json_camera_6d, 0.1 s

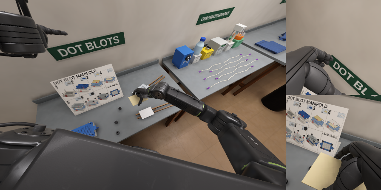R -44 27 613, -46 68 57, -48 -73 48, 48, tips 13 -4 104, 12 77 105, 5 36 59, -8 34 52, -18 34 47. L -338 -229 353, 11 -49 86, 99 6 -9, 81, tips 13 10 103, 18 -89 104, 3 -89 105, -11 -90 102, -24 -88 86. Base. Camera 747, 0 -55 -83
{"right": {"position": [-0.044, 0.027, 0.613], "rotation": [-0.749, 0.049, -0.661, -0.476, -0.734, 0.485], "gripper": 0.048, "thumb": [0.013, -0.004, 0.104], "index": [0.012, 0.077, 0.105], "middle": [0.005, 0.036, 0.059], "ring": [-0.008, 0.034, 0.052], "little": [-0.018, 0.034, 0.047]}, "left": {"position": [-0.338, -0.229, 0.353], "rotation": [0.008, -0.868, -0.497, 0.994, 0.059, -0.088], "gripper": 0.081, "thumb": [0.013, 0.010, 0.103], "index": [0.018, -0.089, 0.104], "middle": [0.003, -0.089, 0.105], "ring": [-0.011, -0.090, 0.102], "little": [-0.024, -0.088, 0.086]}, "base": [0.000, 0.000, 0.000]}

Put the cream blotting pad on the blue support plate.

{"right": {"position": [-0.044, 0.027, 0.612], "rotation": [-0.749, 0.050, -0.661, -0.476, -0.735, 0.483], "gripper": 0.033, "thumb": [0.013, 0.001, 0.105], "index": [0.012, 0.073, 0.105], "middle": [0.005, 0.036, 0.059], "ring": [-0.008, 0.034, 0.053], "little": [-0.018, 0.034, 0.047]}, "left": {"position": [-0.338, -0.228, 0.352], "rotation": [0.008, -0.868, -0.497, 0.994, 0.059, -0.087], "gripper": 0.081, "thumb": [0.013, 0.010, 0.103], "index": [0.018, -0.089, 0.104], "middle": [0.003, -0.089, 0.105], "ring": [-0.011, -0.090, 0.102], "little": [-0.024, -0.088, 0.086]}, "base": [-0.037, 0.047, 0.067]}
